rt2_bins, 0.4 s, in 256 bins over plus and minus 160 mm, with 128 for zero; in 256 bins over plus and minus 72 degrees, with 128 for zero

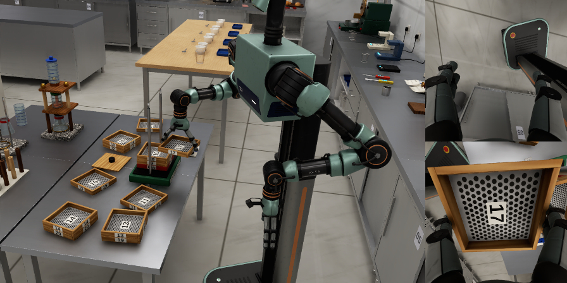R 303 -350 197, 0 0 -100, 81 -59 0, 126, tips 0 -81 141, 12 83 140, -12 84 141. L 123 281 163, 0 0 -100, -27 -96 0, 126, tips 0 75 145, 12 -74 147, -12 -74 147. Base. Camera 658 1312 1085, -26 -85 -45, -96 27 4

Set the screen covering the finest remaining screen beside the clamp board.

0 129 129 128 128 128 128 0 128 128 128 128 128 128 128 128 128 129 129 127 128 128 128 0 128 128 128 128 128 128 128 128 128 126 123 128
